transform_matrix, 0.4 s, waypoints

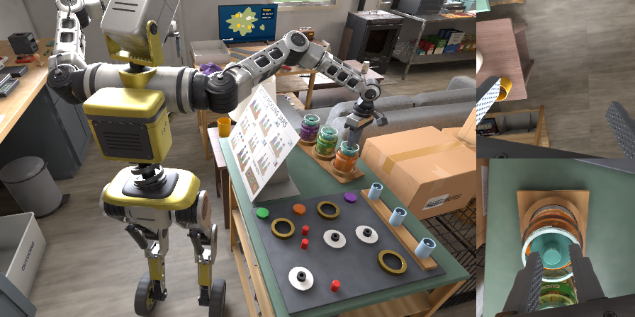R 239 -682 936, 0 0 -100, -71 71 0, 28. L 478 86 1155, 0 0 -100, 0 100 0, 110. Base. Camera -659 -343 1530, 78 8 -62, 11 -99 1
right matrix: -0.707 -0.707 0.000 0.239 -0.707 0.707 0.000 -0.682 0.000 0.000 -1.000 0.936; gripper: 0.028
left matrix: -1.000 -0.001 0.001 0.478 -0.001 1.000 0.000 0.086 -0.001 0.000 -1.000 1.155; gripper: 0.110
base: 0.000 0.000 0.000

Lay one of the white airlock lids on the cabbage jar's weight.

right matrix: -0.709 -0.705 0.001 0.115 -0.705 0.709 -0.001 -0.692 0.000 -0.002 -1.000 0.938; gripper: 0.035
left matrix: -1.000 -0.001 0.001 0.478 -0.001 1.000 0.000 0.086 -0.001 0.000 -1.000 1.156
